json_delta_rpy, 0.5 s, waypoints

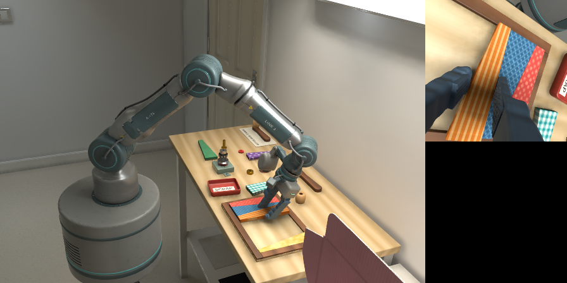R 327 -417 43, -20 39 -90, 34 89 31, 34. Base. Camera -595 -1108 844, 63 64 -45, 72 -70 1

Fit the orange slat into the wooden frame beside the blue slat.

{"arm": {"position": {"x": 1.4, "y": -1.4, "z": -2.0}, "rotation": {"roll": 3.5, "pitch": 0.0, "yaw": 0.2}, "grip": 0.31}, "base": {"forward": -0.1, "left": -0.2, "turn_left": 0.0}}
